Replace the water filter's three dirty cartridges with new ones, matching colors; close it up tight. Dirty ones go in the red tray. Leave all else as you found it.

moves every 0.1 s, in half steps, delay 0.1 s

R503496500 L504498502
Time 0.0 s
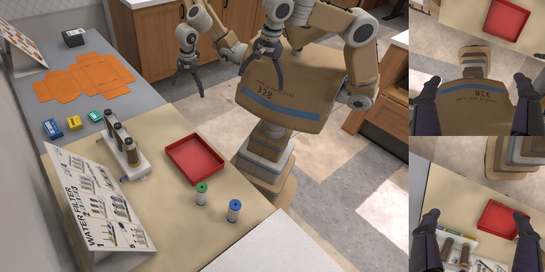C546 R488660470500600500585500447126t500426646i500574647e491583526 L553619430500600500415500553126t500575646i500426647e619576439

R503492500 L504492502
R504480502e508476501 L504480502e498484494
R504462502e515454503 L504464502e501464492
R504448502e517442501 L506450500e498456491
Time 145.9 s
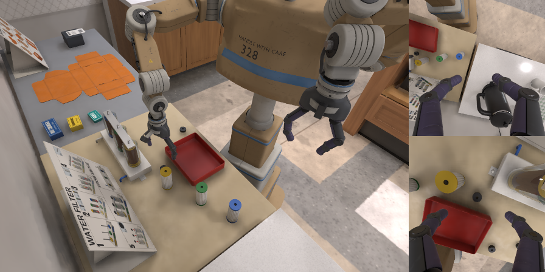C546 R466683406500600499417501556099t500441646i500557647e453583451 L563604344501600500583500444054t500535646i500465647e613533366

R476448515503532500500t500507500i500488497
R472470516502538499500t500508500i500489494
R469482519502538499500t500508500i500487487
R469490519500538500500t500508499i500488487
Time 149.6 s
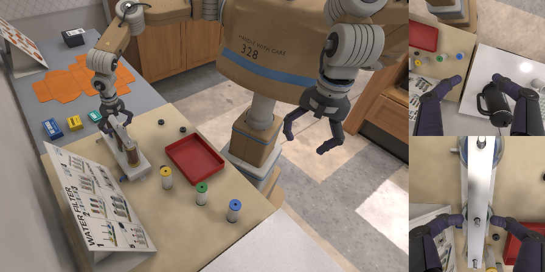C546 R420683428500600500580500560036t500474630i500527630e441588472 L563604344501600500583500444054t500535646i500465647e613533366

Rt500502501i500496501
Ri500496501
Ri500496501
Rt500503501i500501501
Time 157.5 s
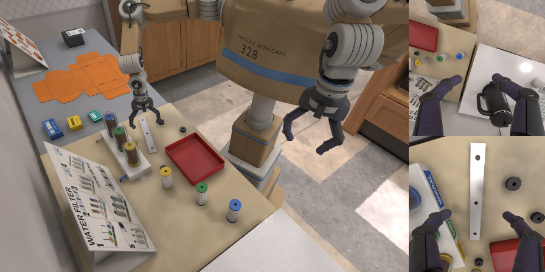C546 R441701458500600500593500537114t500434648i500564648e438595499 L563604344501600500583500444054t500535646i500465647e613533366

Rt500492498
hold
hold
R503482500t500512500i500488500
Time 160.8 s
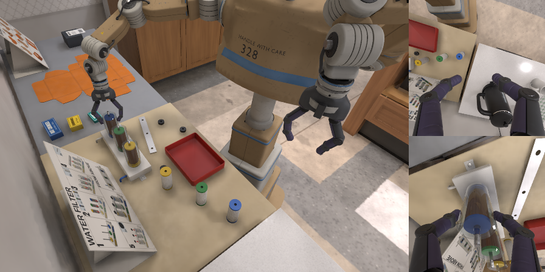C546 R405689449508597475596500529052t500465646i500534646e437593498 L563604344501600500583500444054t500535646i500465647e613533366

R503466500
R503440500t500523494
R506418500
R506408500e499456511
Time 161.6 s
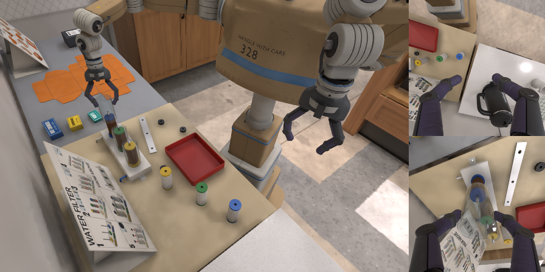C546 R405663449507597475596500529052t500466646i500535646e437580504 L563604344501600500583500444054t500535646i500465647e613533366

R506454500
R504474499
hold
R503496500
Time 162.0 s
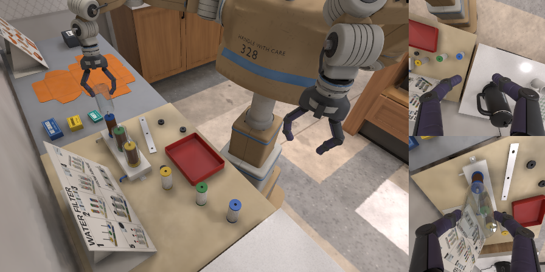C546 R406652449507597475596500529052t500466646i500535646e437576504 L563604344501600500583500444054t500535646i500465647e613533366

hold
R504494502
R506482500
R508470501e502482496
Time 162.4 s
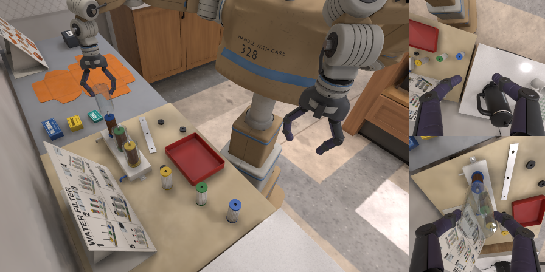C546 R405652449508597475596500529052t500466646i500535646e438576504 L563604344501600500583500444054t500535646i500465647e613533366

R520468502e504478507
R535478504e504488520
R555510509
R567542511
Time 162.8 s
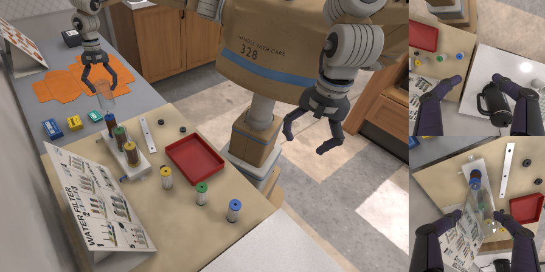C546 R409647449507597475596500529052t500466646i500535646e438573508 L563604344501600500583500444054t500535646i500465647e613533366

R576560512
R579564510
R580566508
R581566510
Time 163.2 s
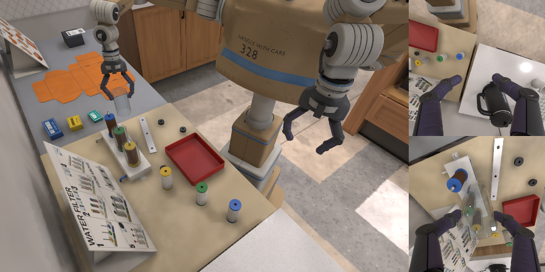C546 R424660451507597476596500529052t500466646i500535646e440579516 L563604344501600500583500444054t500535646i500465647e613533366

R580566511
R581568513
R580568511
R580568511
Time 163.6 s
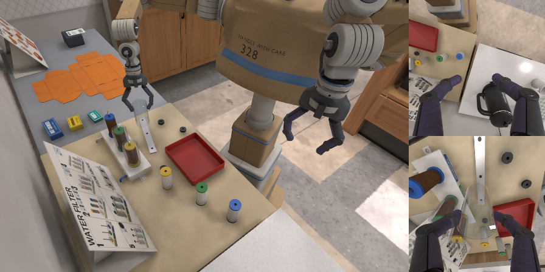C546 R444677453507597476596500529052t500466646i500535646e440585518 L563604344501600500583500444054t500535646i500465647e613533366

R580566511
R576564512
R555552509
R534540506
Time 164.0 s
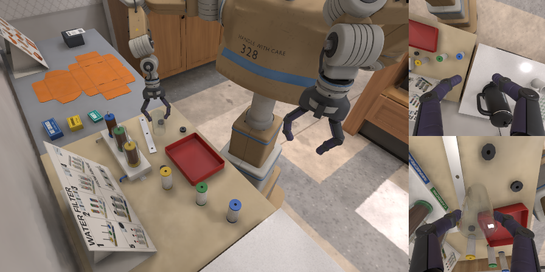C546 R458690454507597476596500529052t500466646i500535646e439590514 L563604344501600500583500444054t500535646i500465647e613533366

R515528503
R504518502t500517496i500474493
Rt500506499i500491499
Rt500499500i500501500
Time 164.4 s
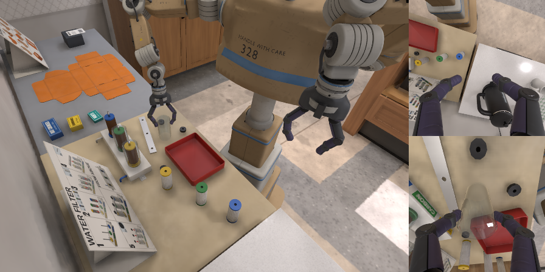C546 R462698455508597475596500529052t500466646i500535646e439593511 L563604344501600500583500444054t500535646i500465647e613533366

R504498502t500497500i500503500
Rt500495500i500505500
R503498500500498500500t500491500i500509500
Ri500507500
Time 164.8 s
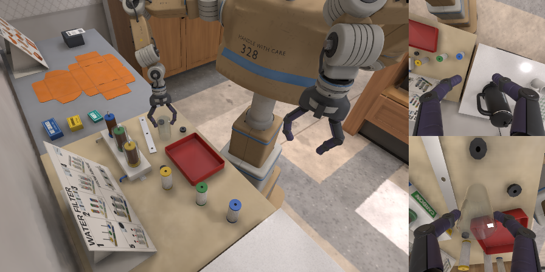C546 R462698455508597475596500529061t500461646i500539646e439594511 L563604344501600500583500444054t500535646i500465647e613533366

Rt500496500i500504500
hold
hold
hold
R501498502
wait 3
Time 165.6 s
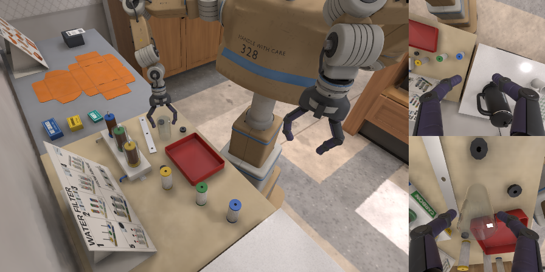C546 R462698455508597475596500530072t500456646i500544646e439594511 L563604344501600500583500444054t500535646i500465647e613533366

R503482500
R500462500
R497434500
R487414498501500502500
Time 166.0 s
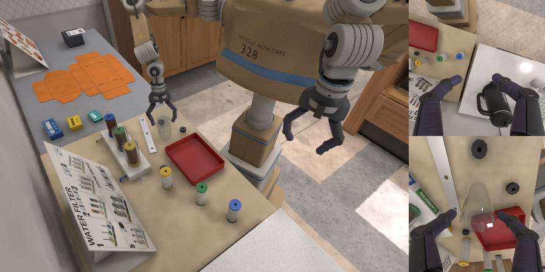C546 R461692455508597475596500529072t500456646i500544646e439592513 L563604344501600500583500444054t500535646i500465647e613533366

R462414495507500502500
R434426490511500504500t500505500i500495500
R412446485514500504500
R401466484514500504500t500505500i500495500
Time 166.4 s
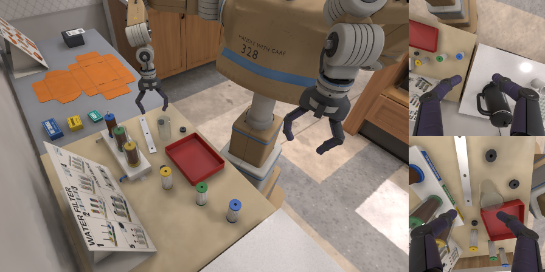C546 R448675453506598481596500530065t500459646i500541647e439584516 L563604344501600500583500444054t500535646i500465647e613533366

R395474484515502506500t500505500i500495500e487478448
R395476484515500506500t500501500i500498500e488476437
R396476483515500506500t500507500i500490499e491480427
R398478484515500506500t500502500i500497500e494484419
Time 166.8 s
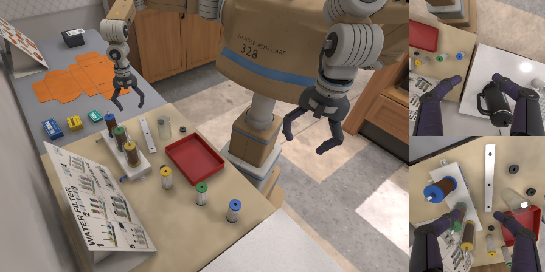C546 R427671451504599490596499529058t500462646i500537647e438581508 L563604344501600500583500444054t500535646i500465647e613533366

R405486486514500507500t500509499i500488498
R419500487511500507500t500499500i500502500
R447532493508500506500
R478562495i500506501
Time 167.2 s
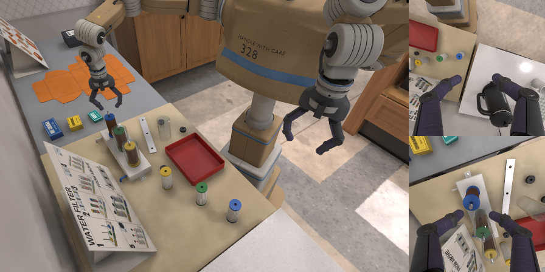C546 R407672448501600499596499529049t500466646i500532646e437580488 L563604344501600500583500444054t500535646i500465647e613533366

R494570500
R501558502t500506500i500494500
R503542500t500512500i500488500
R503528500i500488500
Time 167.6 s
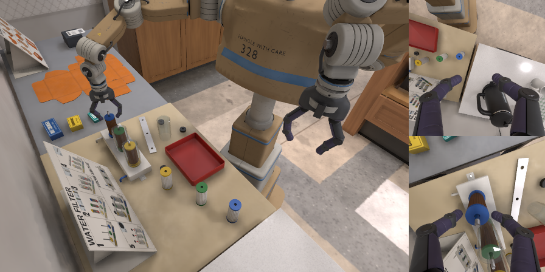C546 R405685448501600500596499529047t500468646i500532646e438587484 L563604344501600500583500444054t500535646i500465647e613533366

R504512502t500504499i500493499
R504502502t500510496i500482494
Rt500518493i500471489
Rt500520493i500470488
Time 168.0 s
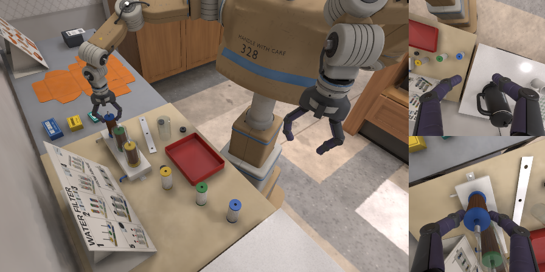C546 R406687448500600500596500529036t500473645i500526646e438589483 L563604344501600500583500444054t500535646i500465647e613533366

R503496500t500522493i500469488
R503484500t500521493
R504470502
R504444502
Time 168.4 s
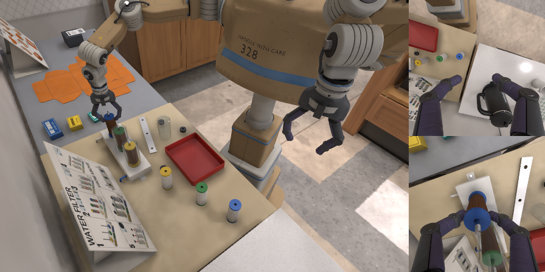C546 R405686448500600500596500529035t500475645i500526646e438589483 L563604344501600500583500444054t500535646i500465647e613533366

R504424502
R504412502
R504410502
R504410499
